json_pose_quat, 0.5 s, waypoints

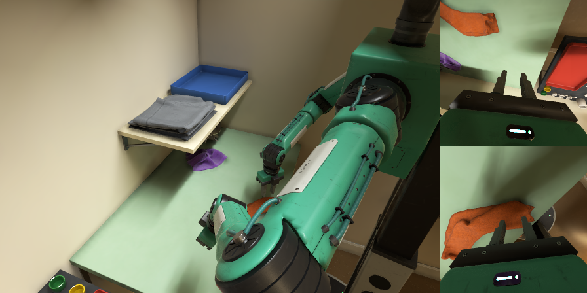R 364 -79 72, 0 0 -100, -53 -85 0, 36. L 377 381 250, 42 -16 -90, 0 98 -17, 30. Base. Camera 63 836 953, 43 -71 -56, -85 -53 2
{"right": {"position": [0.364, -0.079, 0.072], "rotation": [0.001, -0.962, 0.273, -0.001], "gripper": 0.036}, "left": {"position": [0.377, 0.381, 0.250], "rotation": [0.212, -0.019, 0.973, -0.086], "gripper": 0.030}, "base": [0.000, 0.000, 0.000]}

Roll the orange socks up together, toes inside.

{"right": {"position": [0.354, -0.077, 0.018], "rotation": [0.000, -0.960, 0.279, 0.000]}}
